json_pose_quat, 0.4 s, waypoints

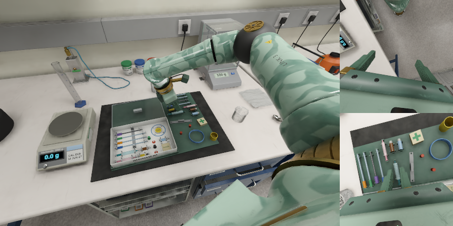R 514 -315 64, -12 -40 -91, -95 30 0, 20. L 342 382 237, 0 -1 -100, -57 82 0, 110. Base. Camera 149 -43 507, 57 -37 -73, -54 -84 0
{"right": {"position": [0.514, -0.315, 0.064], "rotation": [0.171, 0.578, -0.788, 0.126], "gripper": 0.020}, "left": {"position": [0.342, 0.382, 0.237], "rotation": [0.002, 0.300, -0.954, 0.002], "gripper": 0.110}, "base": [0.000, 0.000, 0.000]}

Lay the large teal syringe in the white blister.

{"right": {"position": [0.515, -0.319, 0.034], "rotation": [0.174, 0.577, -0.787, 0.131]}}
